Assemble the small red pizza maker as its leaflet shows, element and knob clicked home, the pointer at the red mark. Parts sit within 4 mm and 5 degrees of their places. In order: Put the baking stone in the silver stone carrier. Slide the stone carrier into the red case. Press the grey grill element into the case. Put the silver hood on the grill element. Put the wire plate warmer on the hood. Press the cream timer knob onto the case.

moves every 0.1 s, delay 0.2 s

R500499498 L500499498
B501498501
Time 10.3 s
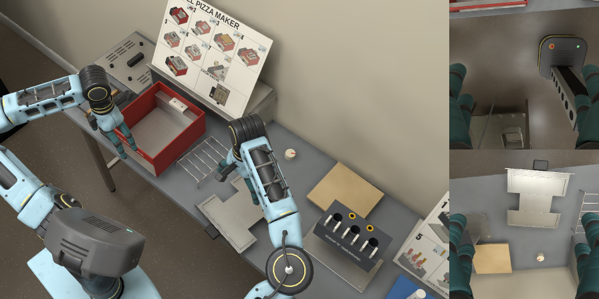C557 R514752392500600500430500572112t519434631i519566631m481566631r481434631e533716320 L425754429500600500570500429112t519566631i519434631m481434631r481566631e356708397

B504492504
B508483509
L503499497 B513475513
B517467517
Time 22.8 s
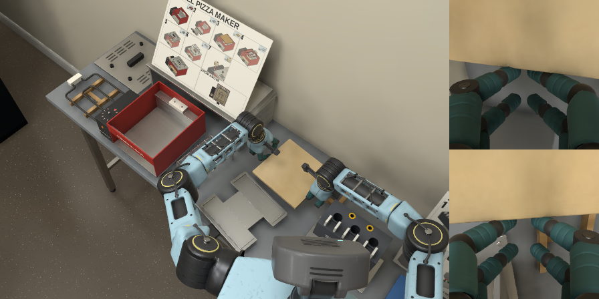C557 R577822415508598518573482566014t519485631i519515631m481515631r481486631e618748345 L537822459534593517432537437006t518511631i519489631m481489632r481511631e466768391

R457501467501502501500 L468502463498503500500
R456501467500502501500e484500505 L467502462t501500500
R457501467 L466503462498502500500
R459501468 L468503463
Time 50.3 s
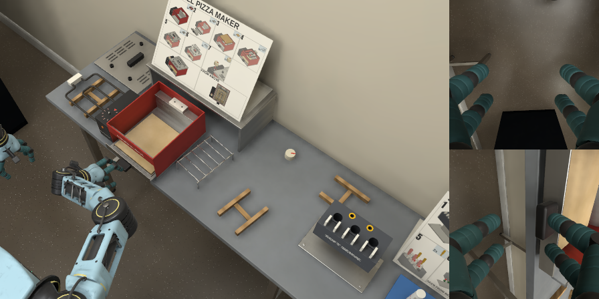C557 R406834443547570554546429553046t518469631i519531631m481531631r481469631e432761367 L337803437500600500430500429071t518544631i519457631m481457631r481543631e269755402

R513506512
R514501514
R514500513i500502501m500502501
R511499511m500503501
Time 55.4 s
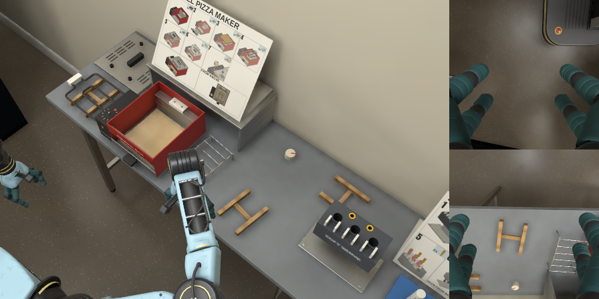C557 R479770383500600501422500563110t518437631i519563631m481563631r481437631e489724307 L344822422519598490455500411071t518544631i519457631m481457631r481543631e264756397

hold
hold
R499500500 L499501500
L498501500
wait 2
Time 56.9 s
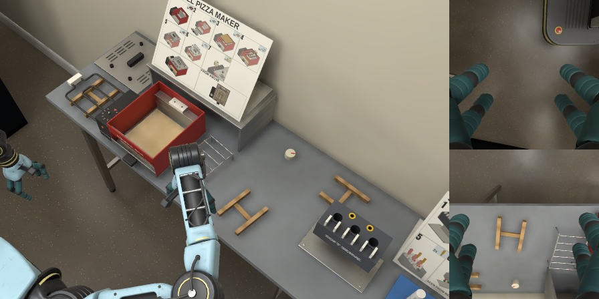C557 R480770390500600501424500565110t518437631i519563631m481563631r481437631e487724317 L346823433519598490453500412071t518544631i519457631m481457631r481543631e266756413

B547528481
B551530480
B555532479
B557534478
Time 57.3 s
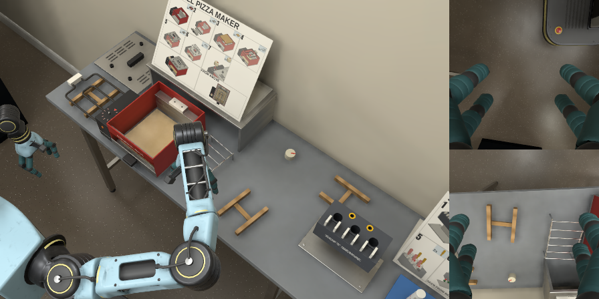C557 R482770407500600500428500569110t518437631i519563631m481563631r481437631e486724333 L350823457518598489448500414071t518544631i519457631m481457631r481543631e270756442

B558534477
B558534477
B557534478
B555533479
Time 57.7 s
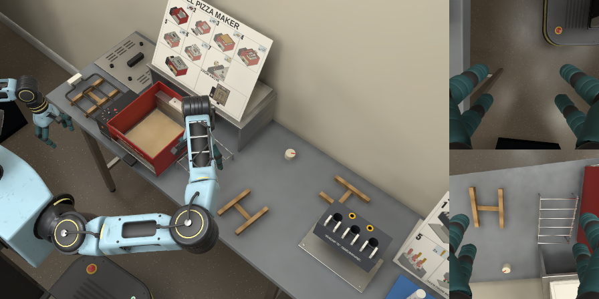C557 R486770428500600500433500574110t518437631i519563631m481563631r481437631e485724354 L358823487518598488442500418071t518544631i519457631m481457631r481543631e277756478

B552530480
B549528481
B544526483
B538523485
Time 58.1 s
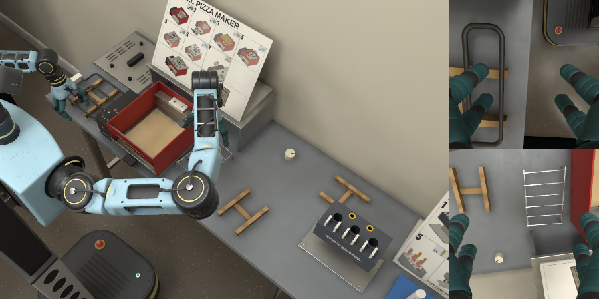C557 R491770448500600500438500578110t518437631i519563631m481563631r481437631e485724373 L368823514517598486437500422071t518544631i519457631m481457631r481543631e286755510

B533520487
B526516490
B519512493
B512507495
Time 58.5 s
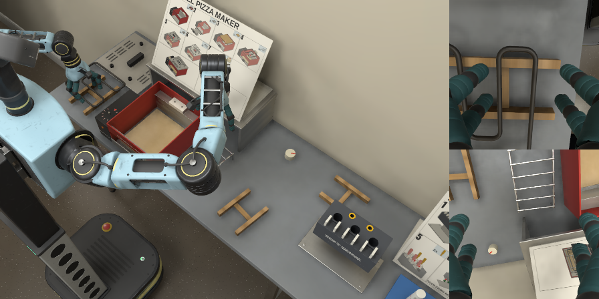C557 R496770461500600500441500581110t518437631i519563631m481563631r481437631e486724385 L375823533516598486434500425071t518544631i519457631m481457631r481543631e292755530

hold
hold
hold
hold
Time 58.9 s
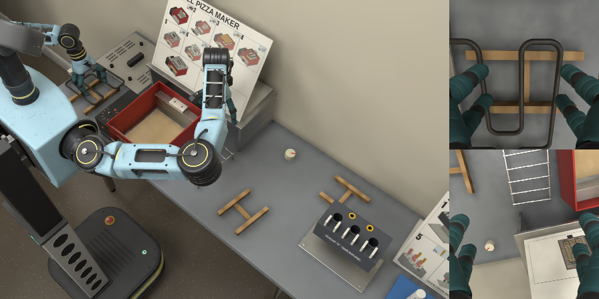C557 R497770464500600500442500581110t518437631i519563631m481563631r481437631e487724387 L378823537516598485433500426071t518544631i519457631m481457631r481543631e294755534

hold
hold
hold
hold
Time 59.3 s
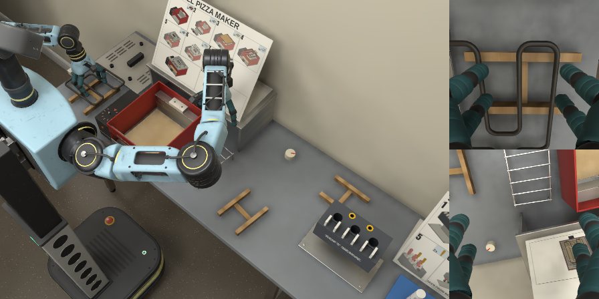C557 R497770463500600500442500581110t518437631i519563631m481563631r481437631e487724388 L378823537516598486433500426071t518544631i519457631m481457631r481543631e294756534

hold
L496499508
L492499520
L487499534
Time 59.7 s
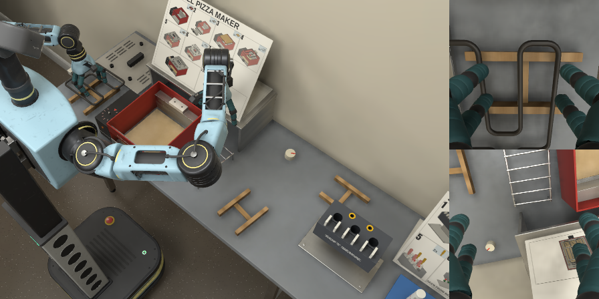C557 R497770463500600500442500581110t518437631i519563631m481563631r481437631e487724388 L377823537516598486433500426071t518544631i519457631m481457631r481543631e294755534

L483499541
L484499536
L489499526
L494499513501499500500
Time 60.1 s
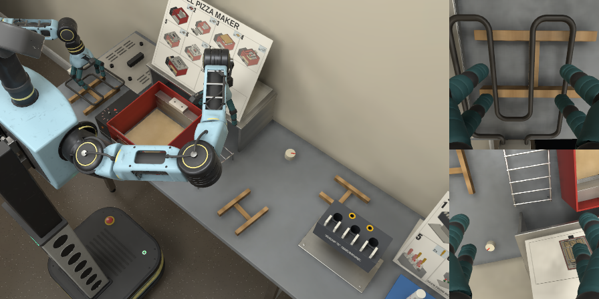C557 R497770463500600500442500581110t518437631i519563631m481563631r481437631e487724388 L373823549516598485433500426071t518544631i519457631m481457631r481543631e293753534

hold
hold
hold
L499504500499500498500
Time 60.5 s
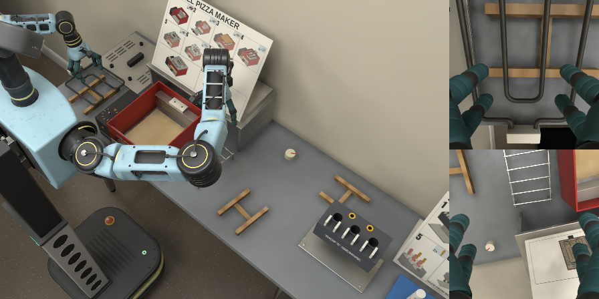C557 R497770463500600500442500581110t518437631i519563631m481563631r481437631e487724388 L371822554516598486434500425071t518544631i519457631m481457631r481543631e292753534

L498510500497500497500
L498516501495500495500
L498519500495500494500
L499523500496500494500
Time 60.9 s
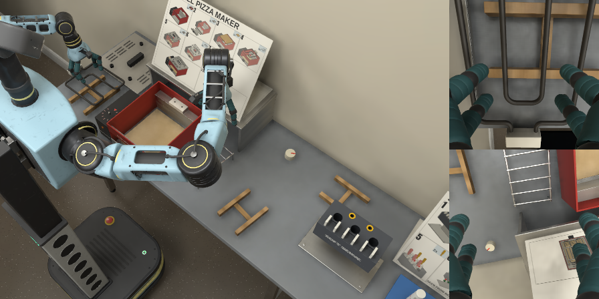C557 R497770463500600500442500581110t518437631i519563631m481563631r481437631e487724388 L371825554518597484434500425071t518544631i519457631m481457631r481543631e292753534

L499525500497500496500
L499522499
L499517499
hold
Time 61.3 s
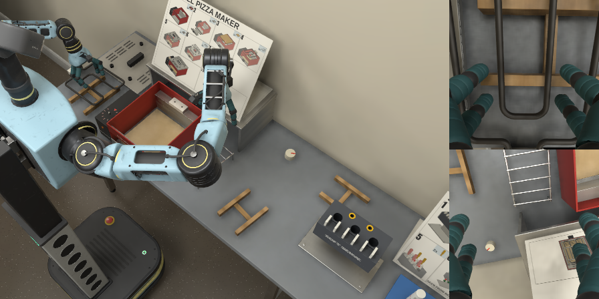C557 R497770463500600500442500581110t518437631i519563631m481563631r481437631e487724388 L371834555524594478433500425071t518544631i519457631m481457631r481543631e293756533

L499504499
hold
Lt500495500i500505500m500505500r500495500
Lt500491500
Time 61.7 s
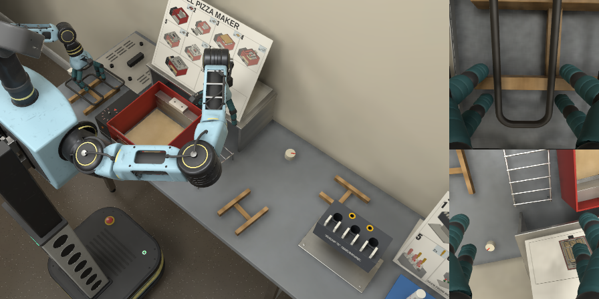C557 R497770463500600500442500581110t518437631i519563631m481563631r481437631e487724388 L371837554524594478434500425071t518544631i519457631m481457631r481543631e294758533

Lt500496500i500505500
Lt500496500i500505500m500505500r500495500
Lt500501500i500501500m500505500r500495500
Lt500492499i500512499m500512499r500488499
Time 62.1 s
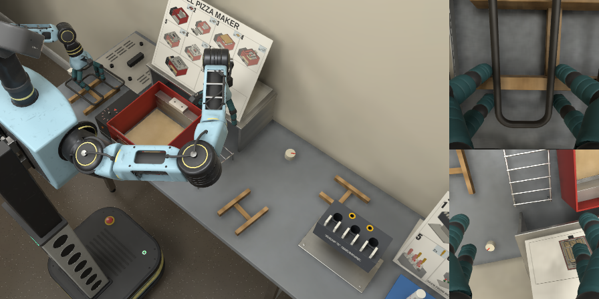C557 R497770463500600500442500581110t518437631i519563631m481563631r481437631e487724388 L371837554524595478434500425062t518538631i519461631m481461631r481538631e293758533

Lt500476494i500535491m500534490r500467490
Lt500462486i500553476m500551476r500449476
Lt500462486i500554474m500552474r500449474
Lt500468490i500548480m500546480r500457481
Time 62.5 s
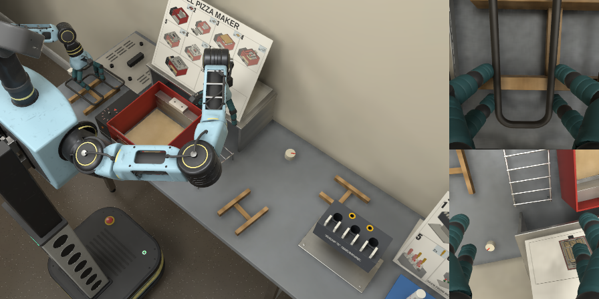C557 R497770463500600500442500581110t518437631i519563631m481563631r481437631e487724388 L371837554524594478434500425057t518536631i519463631m481465631r481534631e294758533

Lt500475494i500541486m500537487r500469489
Lt500481497i500532492m500528493r500479495
Lt500486498i500526495m500521495r500485497
Lt500488499i500522496m500517497r500488498
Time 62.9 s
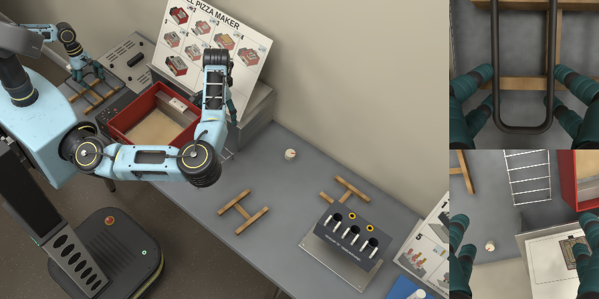C557 R497770463500600500442500581110t518437631i519563631m481563631r481437631e487724388 L371837554525594478434500425057t519535630i519462631m481466631r481530630e293758533

Lt500489499i500520497m500515498r500488498
Lr500488498
L500498499t500488499r500487498
L500497499t500486498i500522496m500517497r500485497
hold
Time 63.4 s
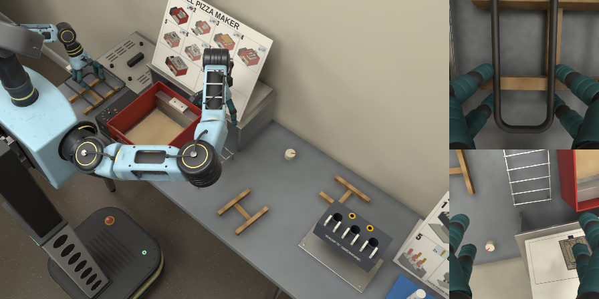C557 R497770463500600500442500581110t518437631i519563631m481563631r481437631e487724388 L371837554525594478434500425058t519537631i519462631m481466631r481533631e293758533

hold
hold
L499492499
L499483499
L500469499
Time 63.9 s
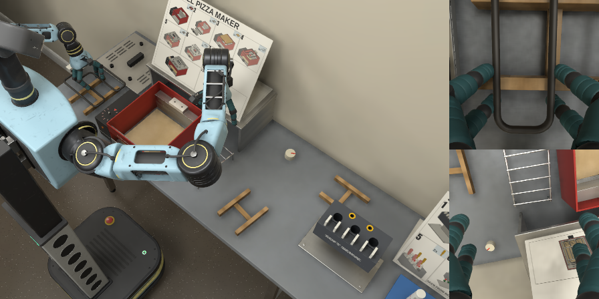C557 R497770463500600500442500581110t518437631i519563631m481563631r481437631e487724388 L371836554525594478434500425058t519536631i519463631m481466631r481532631e293758533

L500460498
L500462499
L499470499t500487499m500516497r500486497
L499483499
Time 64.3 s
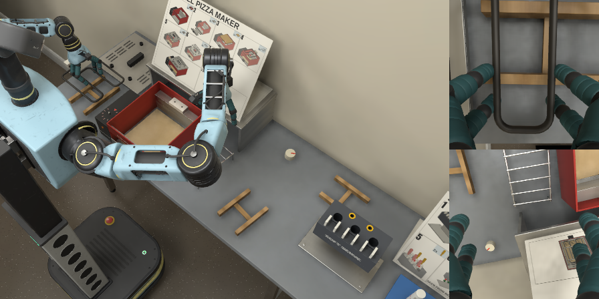C557 R497770464500600500442500581110t518437631i519563631m481563631r481437631e487724388 L371826554525595479434500425058t519536631i519463631m481466631r481532631e291752533

hold
L500497499
hold
Lt500486498m500517497r500485497
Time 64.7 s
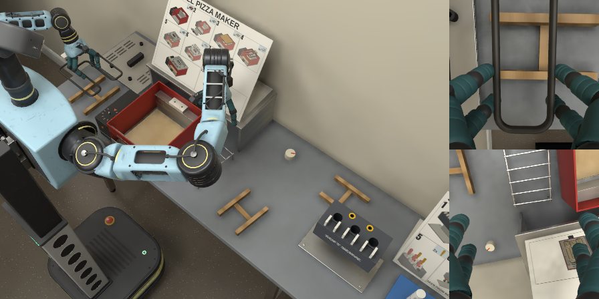C557 R497770463500600500442500581110t518437631i519563631m481563631r481437631e487724388 L371820554525594478434500425058t519537631i519463631m481466631r481532631e290750533

hold
hold
hold
L499500498
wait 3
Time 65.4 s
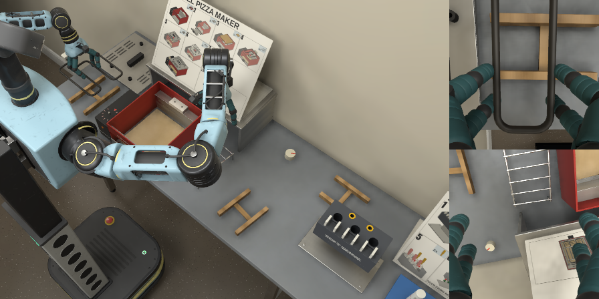C557 R497770464500600500442500581110t518437631i519563631m481563631r481437631e487724388 L371820554525594478434500425058t519536631i519463631m481466631r481532631e290750533

L505491494501504500500
L512483488501508500500
L523472478500514500500
L530464471500518500500
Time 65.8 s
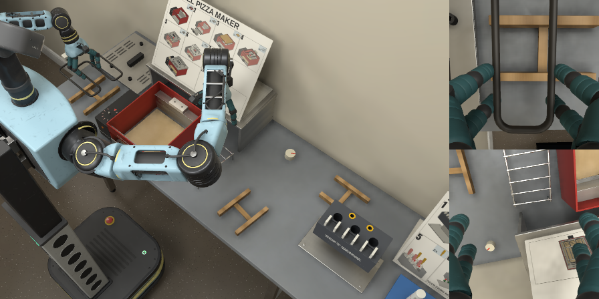C557 R497770464500600500442500581110t518437631i519563631m481563631r481437631e487724388 L372818553524594478430501428058t519536631i519463631m481466631r481532631e291751533

L536460466500521500500t499487498i501521496m501516497r501486497
L537461464500523500500
L539464462500524500500e547521517
L540467461500525500500e554517517
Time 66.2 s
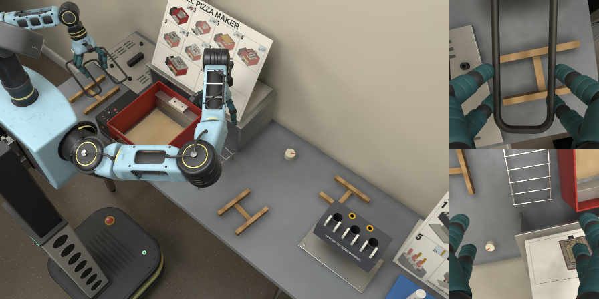C557 R497770463500600500442500581110t518437631i519563631m481563631r481437631e487724388 L384805542518594472415500447058t518536631i519463631m481466631r481532631e300758537

L542472459499526500500
L544477457499527500500
L545484456499528499500e567504508
L546491455500529499500e566495505
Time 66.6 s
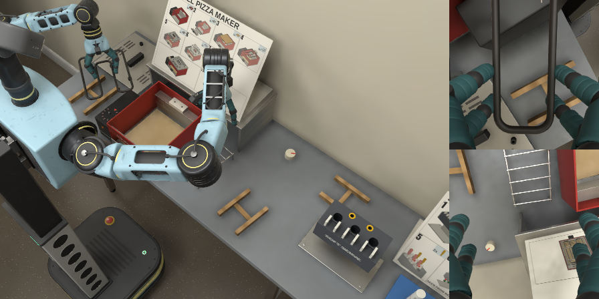C557 R497770463501600500442500581110t518437631i519563631m481563631r481437631e487724388 L399795527508594467403500477058t518536631i519463631m481466631r481532631e321764543

L546497455500529499500e566489501
L546501454500529499500e567486495
L546503454500529499500e566486489
L546505455499528499500e566488481
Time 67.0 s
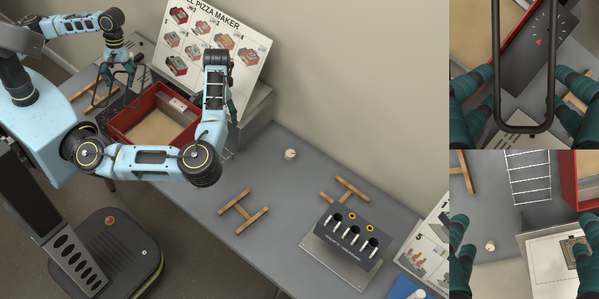C557 R497770463500600500442500581110t518437631i519563631m481563631r481437631e487724388 L416793511495594466401500514058t518536631i519463631m481466631r481532631e346761543

L546506455499528499500
L545507456499528499500
L540508459500525498500
L534511465500521498500
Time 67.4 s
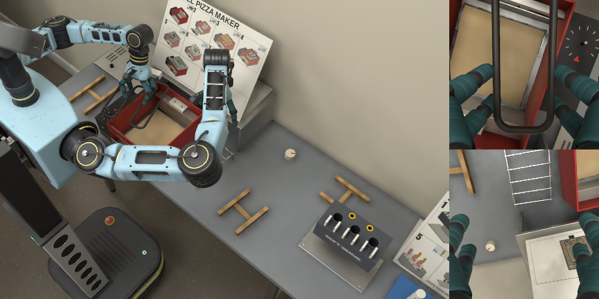C557 R498770463500600500442500581110t518437631i519563631m481563631r481437631e487724388 L433796495482593469412499548058t518536631i519463631m481466631r481532631e370757534

L522518477500514498500
L512524488500508498500
L503526496
L500522500
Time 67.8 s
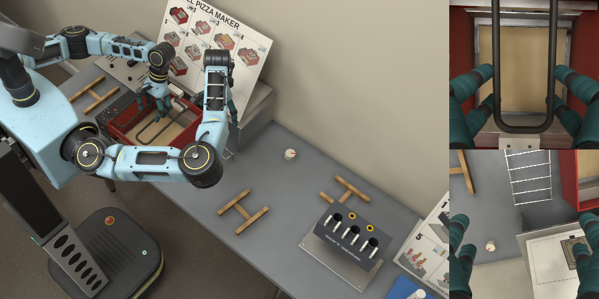C557 R498771463500600500442500581110t518437631i519563631m481563631r481437631e487724388 L442800486477593473424500565058t518536631i519463631m481466631r481532631e381756525

L499514501
hold
hold
hold
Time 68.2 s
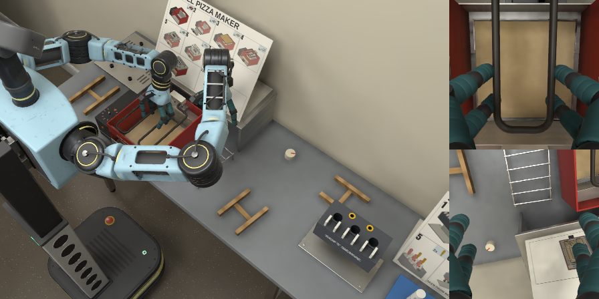C557 R497770463500600500442500581110t518437631i519563631m481563631r481437631e487724388 L443808485477594473425501566058t518536631i519463631m481466631r481532631e382760522

hold
L498499500
hold
L497499500
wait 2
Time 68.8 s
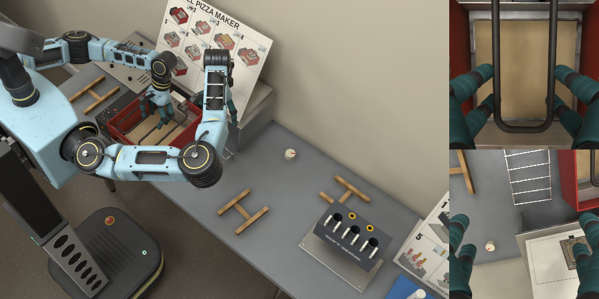C557 R497770463500600500442500581110t518437631i519563631m481563631r481437631e487724388 L443808485478594473425501566058t518536631i519463631m481466631r481532631e382760523

hold
L498501502
L498504502499499499500
L498506502
L498507501
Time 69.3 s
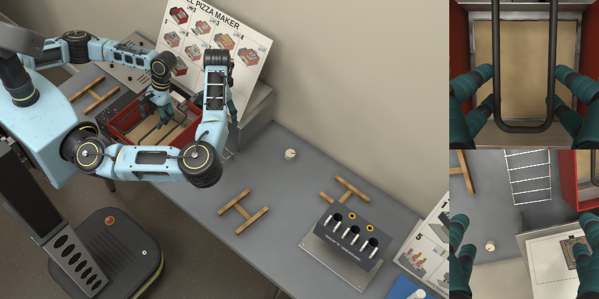C557 R497770463500600500442500581110t518437631i519563631m481563631r481437631e487724388 L443808486478594473425501566058t518536631i519463631m481466631r481532631e381760523

L499507500
L499508500
L499507500
L498506500
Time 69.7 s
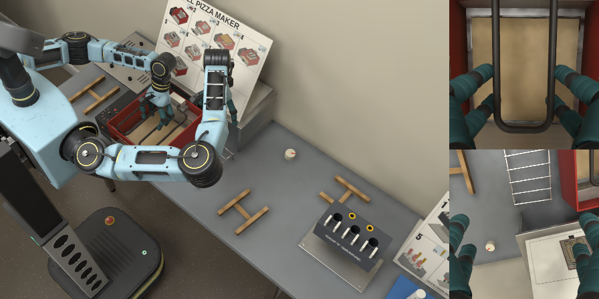C557 R497770463500600500442500581110t518437631i519563631m481563631r481437631e487724388 L443811486478593472424502565058t518536631i519463631m481466631r481532631e381762523

hold
hold
hold
hold
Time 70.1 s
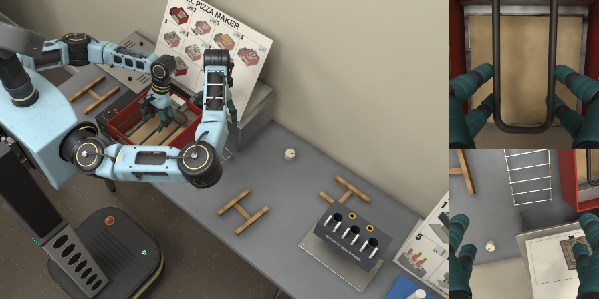C557 R497770463500600500442500581110t518437631i519563631m481563631r481437631e487724388 L443813486478594472424502565058t518537631i519463631m481466631r481532631e381763522

hold
L498500500500500500500t500493500i500511499m500509499r500493499
Lt500501500i500501500m500501500r500501500
Lt500502500i500498500m500498500r500502500
Lt500504500i500496500m500496500r500504500
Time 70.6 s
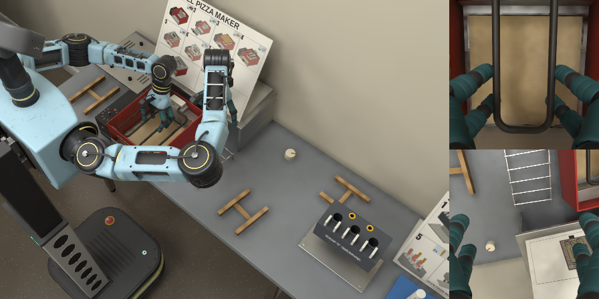C557 R497770463500600500442500581110t518437631i519563631m481563631r481437631e487724388 L443814486478593471424502565058t518537631i519462631m481466631r481532631e381763522

Lt500505500i500495500m500493500r500508500
Li500495500m500493500r500509500
Lt500501500i500499500m500496500r500506500
hold
L499494500
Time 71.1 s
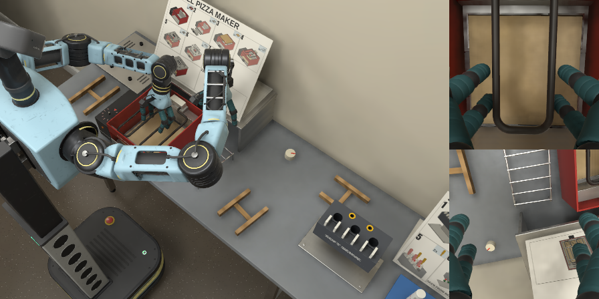C557 R497770463500600500442500581110t518437631i519563631m481563631r481437631e487724388 L443814486478593472424502565070t518543631i519457631m481459631r481541631e381763522

L499486500
L500478502501500499500t501488500i500512500m500512500r500488500
L502474504503500498500i500513500
L505477508505500496500t500488500i500512500m500512500r500488500e504483504
